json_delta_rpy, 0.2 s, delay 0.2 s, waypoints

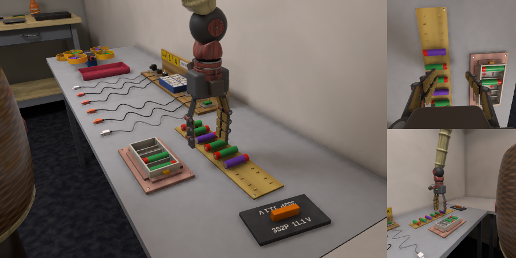R 575 -187 73, -1 1 -100, -97 22 2, 79. Camera 96 -689 463, 58 67 -47, 75 -66 -3

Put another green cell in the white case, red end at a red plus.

{"arm": {"position": {"x": 36.2, "y": -22.5, "z": -5.4}, "rotation": {"roll": -0.2, "pitch": -0.7, "yaw": -0.1}, "grip": 0.63}}
